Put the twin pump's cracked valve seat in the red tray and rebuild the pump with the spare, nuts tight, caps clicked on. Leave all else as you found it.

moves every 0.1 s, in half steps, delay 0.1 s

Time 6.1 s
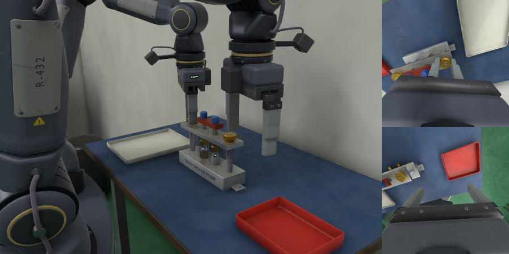C520 R521555385500600500534500406110e463481335 L497566449500600500464500593026e430485481

L498500501500386500500
L498500501500384500500
L498500501500384500500
L498500501500382500500
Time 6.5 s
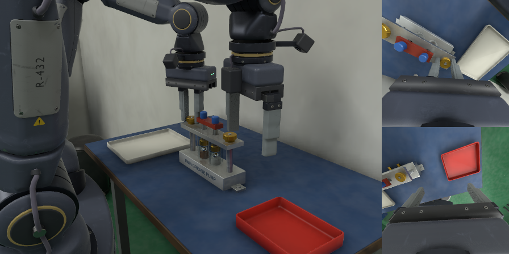C520 R521555385500600500534500406110e463481335 L497566449500600500406500535026e429483478

L497500502502382499500
L497500502502386499500
L497500502500384500500
L496500501500382500500
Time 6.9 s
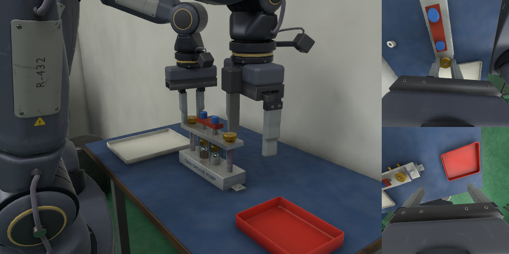C520 R521555385500600500534500406110e463481335 L497566449500600500413500451026e428482475

L496500501500384500500
L496500501501386502500
L494500502501386502500
L494500502501384502500
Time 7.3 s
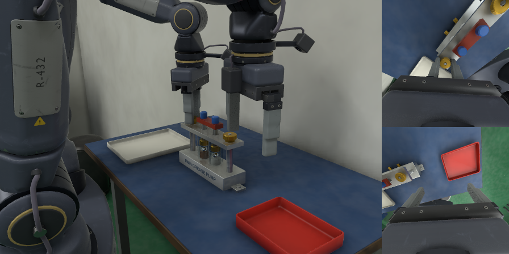C520 R521555385500600500534500406110e463481335 L498566449500600500481500402026e427481471

L494500499501386502500
L494500499500384500500
L494500499500384500500
L494500499500384500500
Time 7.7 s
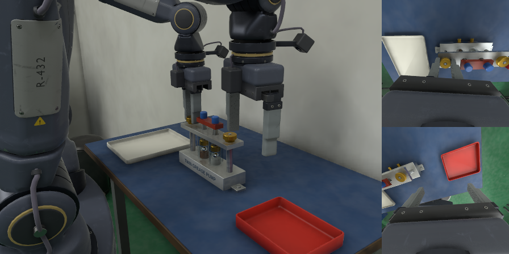C520 R521555385500600500534500406110e463481335 L497566449501600500563500422026e426480468

L494500499498386501500
L494500499498384501500
L496500498500384500500
L496500498500384500500
